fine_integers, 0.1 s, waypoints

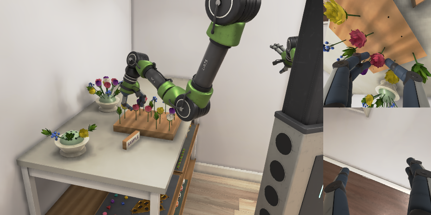R 536 -381 1162, 94 -25 -22, 29 31 90, 126, tips 0 -75 146, 12 74 147, -12 74 147. L 543 398 964, 26 -30 -92, -15 93 -34, 32, tips 0 26 145, 12 -25 147, -12 -21 147. Base. Camera -649 676 1471, 87 -30 -39, -31 -95 3
53647,-38058,116221,12187,13787,6576,12610,0,-7486,14559,1152,7368,14672,-1152,7368,14672,54280,39841,96440,-2773,28535,-4771,3192,0,2592,14545,1151,-2513,14728,-1152,-2107,14685,0,0,0

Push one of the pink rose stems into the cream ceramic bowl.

53648,-38048,116218,12189,13787,6579,12610,0,-7483,14560,1152,7360,14675,-1151,7360,14675,54280,39841,96640,-2775,28538,-4763,1492,0,1563,14360,1152,-1863,14528,-1152,-1967,14663,10,2,0
